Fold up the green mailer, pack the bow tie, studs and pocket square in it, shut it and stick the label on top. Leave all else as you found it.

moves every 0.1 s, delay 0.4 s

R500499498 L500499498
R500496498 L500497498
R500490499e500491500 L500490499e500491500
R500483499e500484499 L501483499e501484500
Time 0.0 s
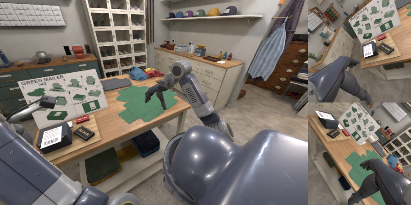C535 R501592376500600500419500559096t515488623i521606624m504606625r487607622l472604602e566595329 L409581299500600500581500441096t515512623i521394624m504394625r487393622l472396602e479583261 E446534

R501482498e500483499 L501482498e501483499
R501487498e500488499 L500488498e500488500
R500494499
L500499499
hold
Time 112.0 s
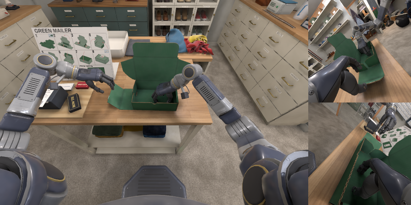C555 R511633345499600500401499511047t515516625i524577626m506577625r490540566l479539559e584607291 L439611348535594504408535482044t515483625i524423626m506425626r490460566l479461560e386593273 E500554

Rm501501501 L504513501m500499500
Rt498507500m501500501 L504511501
L504508500
L502505500
Rt498508499
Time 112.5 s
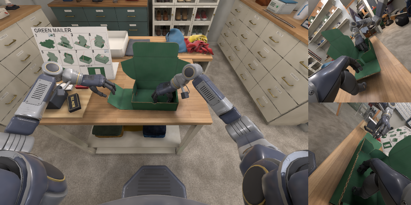C555 R511633345500600501401500510047t515516625i524577626m506579625r490540566l479539559e584607291 L439619348534594504408535482038t515479624i524427626m506427625r490460566l479461560e387596271 E500554

hold
Rm500499500 Lt500494500i500506500m500505500
hold
Rt497508499 Lt500494500i500506500
Ri500500499 Lt500495500i500506500m500505500
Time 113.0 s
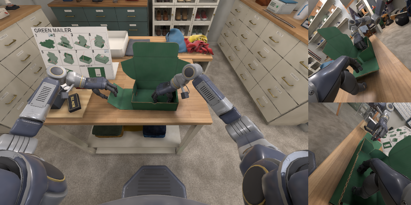C555 R511633345500600501401500510047t515516625i524577626m507578625r490540566l479539559e584607291 L440624348534594504408535482038t515480625i524427626m506427625r490460566l479461560e389598271 E500554

L501500501t500495500i500506500m500505500
Rm500498501 Lt500495500i500506500m500505500
Rt499506500i500499500m500498500 Lt500495500i500506500m500505500
Rt500509500i500497501m500496500r500500499l500500499 Lt500495500i500506500m500505500
Rt500513499i500495500m500494499r500500497l501500497 Lt499495500i500506500m500505500
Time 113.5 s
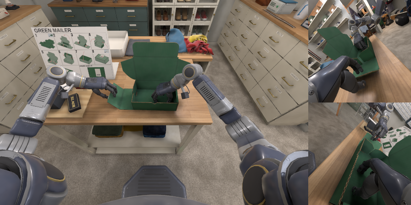C555 R511633345499600501401499510047t515516624i524577625m506578625r490540566l479539559e584607291 L440624348534594504408535482026t515473625i524434626m506432625r490460566l479461560e388598271 E500554

Rt501514498i499494500 Lt499495500i500507500m500505500
Rt500513499r500500497 Lt500495500i500507500m500505500
Rt500511499i500495500r500500497l501501498 Lt500495500m500505500
Rt500508500i500496500m500501501l501500498 L502497500500501502500t500498500m500505500
Rt500506500i500497500m500502501r500500497l500500498 L507487500499501504500t500496498i499504498m500501499
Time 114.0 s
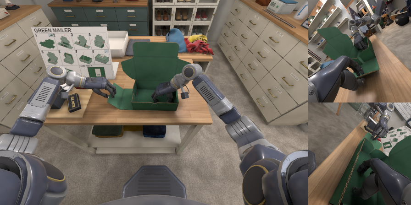C555 R511633345500600501401500510046t515515624i524577625m506575625r490540565l478539558e584607291 L440624348534594504408535482009t515466625i524443626m506440625r490460566l479461560e389598271 E500554

Rt500505500i500498500m500503501r500501498l500501498 L512480501499500506500t502487495i498507497m500504497r500500499l500499498
Rt500504500l500501500 L514478501499500507500t503479492i498509497m500506496r500500497l501500497e495482509
Rr500501501 L516478500499500507500t503477491i498509497m499508496e495480511
Rr500500502l500499502 L518480500499500507500r500500497l501500497
Rl500499502 L520480500498499506500i496510496r500500497
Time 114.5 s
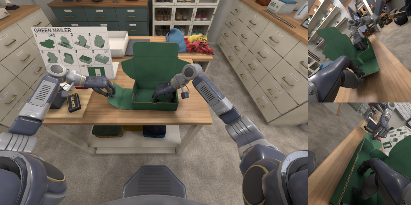C555 R511633345500600501401500510045t515515624i524577625m506573624r490540561l479540555e584607291 L441622348533594504407533483002t514464625i524449626m506445626r490460566l479461560e388596272 E500554

L521482500498500506500l500500498
Rr500500501 L522484500499500507500r500500497l500500498
L524486501499500507500
L525488501499500506500r500499497l500499498e506481517
L526491500499500506500e507481517
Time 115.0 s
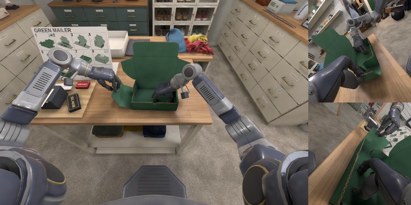C555 R511633345500600501401500510046t515515624i524577625m506574625r490541561l479540555e584607291 L449611348520598502404520482000t514461624i525451625m506446624r490460562l479461556e387586279 E500554

L527494500499500506500e510484518
Rt500505500 L527496501499500506500r499499498l500499498e512485519
L528498501499500506500
Rt500506500r500500499 L528501501499500506500
L523503501499500505500t503487496i499506498m500504498
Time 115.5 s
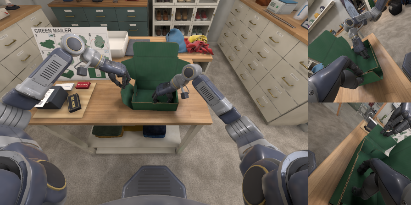C555 R511634345500600501401500510046t515515624i524577625m506574625r490541562l478539556e584607291 L463603347506600499402506482000t514461624i523450625m505446625r491459558l479460553e390577288 E500554

L512502501499500502500t501497500i500501500m500501500r500500501l500500501
L502497501t500501500i500499500m500499500
Rl500501499 L497486501t500502499i499498500m500497499
Rt500506500 L492480502501500497500t500502499i500494501m500496499
Rr500500499 L479486503502499491500t501504499i500491500m500493500r500501501l501501501e483506483
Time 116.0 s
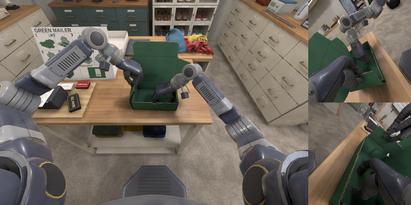C555 R511633345500600501401500510046t515515624i524577625m506575625r490541562l478539556e584607291 L476601347494600498402494482000t513462624i523450626m505447625r490459556l478459551e398569299 E500554

L468493504503497486500t501511500i500484500m500487501r500502503l500500502
Rt500507500i500496500m500499500 L464496504503497485500t501509500i500485500m500490501r500501506l501502503
Rr500501499l501500499 L464498504503498485500i501488499l501501505
L465503505503498485500i501494500m501498500l501501504
Rt500507500r500501499 L467509504503497485500r500500502l500500504e492530472
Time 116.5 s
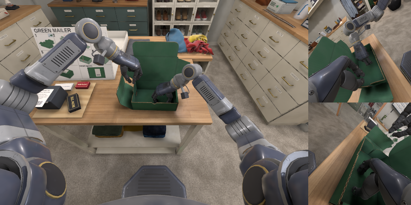C555 R510633345499600501401499510046t516516624i524578625m506575625r490541561l478540555e584607291 L472595348499600499402499481007t513466624i523447626m505442624r490459557l478459552e394569296 E500554

L469516503504497485500r500500502l500500502e495531471
Ri500497500 L472520502504498485500r500500502
Rt500506500m500501500 L474523501503498485500
L479521501502498488500
L490512501501499494500
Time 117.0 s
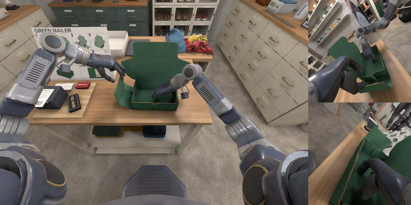C555 R511634345500600501401500510046t516515624i524577625m506575625r490542560l479540554e584607291 L454596350529596506407529476029t514475624i524432625m506432625r490460564l479461558e387585280 E500554

hold
Rt500508500m500500501
hold
Rm500499500 L500507501500499500500t501501500i500498500m500498500
L499525500501499498500e505513492
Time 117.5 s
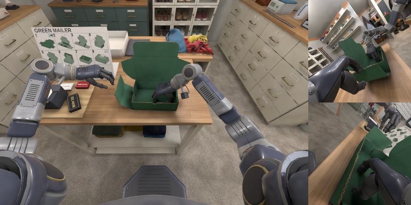C555 R511633345500600501401500510046t516515624i524577625m506575624r490542560l479540554e584607291 L443605351550586512418551475029t514475624i524432626m506432625r490460565l479461559e389599270 E500554

Rt500507500 L499540500501498496500e510520488
L499544500501498495500t500501500e513522488
Rm500501500 L502536499501498496500
L511518499
L518500500500501500500
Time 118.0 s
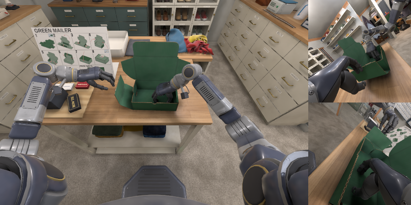C555 R511633345500600501401500510046t516515624i524577625m506575625r490542560l479540554e584607291 L442608351550585513418552475030t515476624i524431626m506431625r490460565l479461559e390602268 E500554

L520490501501503499500
Rt500508500m500499500 L520486501502504497500
L521486501502505496500
Rr499500499l500500499 L522489501502505496500e503499509
L524491501502505496500e504500508
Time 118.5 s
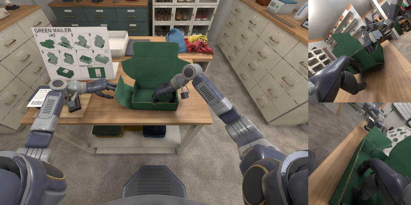C555 R511634345500600501401500510046t516515624i524577625m506575624r490542560l479540554e584607291 L446624350556581516423558475032t515477624i524430626m506430625r490460565l479461559e396610265 E500554

L525493501503504496500i500498500e507503507
L525496501504504495500e509505506
Rt500507500m500501500 L525499501504503495500
Rr500500501l500500501 L526502500503503496500
Rt500506500 L523503500504502499500
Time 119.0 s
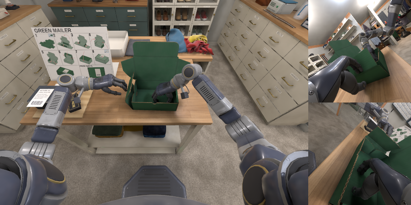C555 R511633345500600501401500510046t516515624i524577625m506574624r490542559l479540554e584607291 L457617351562577514424563483032t515477624i524431625m506430625r490460565l479461559e398610269 E500554

Rt500507500 L514504502504499506500
Rl501500500 L507504503505497513500
L504505502505497515500e489490501
Rt500508500r500500499 L504506500505497515500
L504507500505497515500
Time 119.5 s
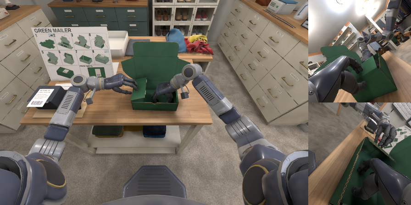C555 R511634345500600501401500510046t516515624i524577625m506575624r490541560l478540554e584607291 L472616351568571515429570493033t515477624i524429625m506430625r490460565l479461559e403613272 E500554

Rl500500499 L504507500506497515500
L504508499506498515500i500501500
L504509499506499514500
L504510499506499514500t500498500e493489505
L504511499506499515500t500493499i500503499m500503499r500499499l500500499
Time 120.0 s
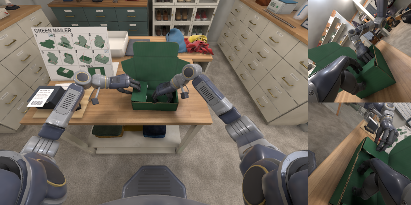C555 R511633345500600501401500510046t516515624i524577625m506575624r490541560l479541554e584607291 L473618351549584525414551495034t515477624i524428625m506430625r490460565l479461559e399609273 E500554

L503511499507500515500r500500497l500500497
L502509499506500510500t501493499i500504500
L500503499503500499500t502493499i500504500m500502500r500500497
L498499500501500491500t502492499m500502500r500500497l501499498
L497500500500500492500t502491498i499505499m500504499r500499498
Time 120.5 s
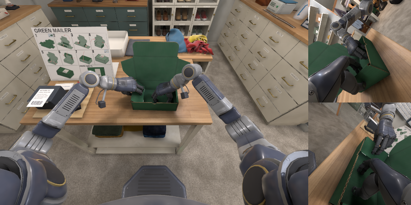C555 R511633345500600501401500510046t516515624i524578625m506575624r490541559l478541553e584607291 L474624351520590537403523496032t515476624i524429625m506430625r490460565l479461559e395603275 E500554

L497501500t502489498i499506499m500505499
L497502501499500500500t503489498i499507499m500506499
L498503501499500502500t503490497i499507498m499506498
L498503500t503489497i499508498m499508498
Rm500499500 L499504500500500502500t503489497i499509498m499509497
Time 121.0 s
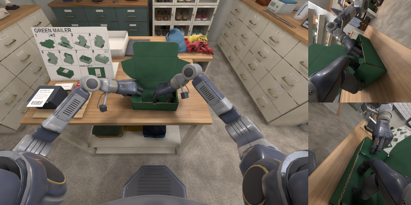C555 R511633345500600501401500510046t516515624i524577625m506575624r490541559l478541553e584607291 L474625351519588543403523498026t514473624i524431625m506433624r490460561l479460556e395606271 E500554

Rr500501499 L499505501t503489497i499509498
Lt504488497i499509498m500509497
Lt504487496i499509497m500510496
Lt504486495i499510497r500499499
Rt500507500 Lt505485495m500511496l500500499
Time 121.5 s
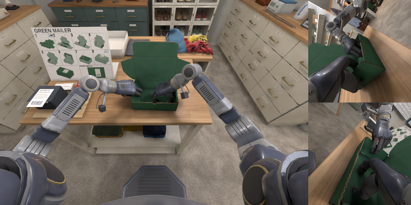C555 R511633345500600501401500510046t516516624i524578625m506575624r490541559l478541553e584607291 L472626351519588543403522498019t514467623i523433625m506434624r490459561l479460555e395606271 E500554

hold
Rt500506500r500500501 L499504500t505484495i499511497m499512496
Rm500501501l501500501 Lt505483494m499512495r500500499
Lt505482494i499512497m499513495
Rm500501500 Lt506481493i499512496
